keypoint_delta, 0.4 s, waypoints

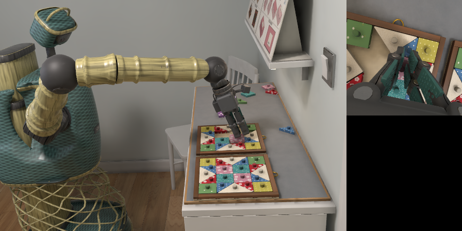R 180 570 1238, 34 94 -5, -14 0 -99, 11. Base. Camera 629, -3 37 93, 100 9 0

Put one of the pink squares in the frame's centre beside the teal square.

R500511501498500489502500511 B500500500
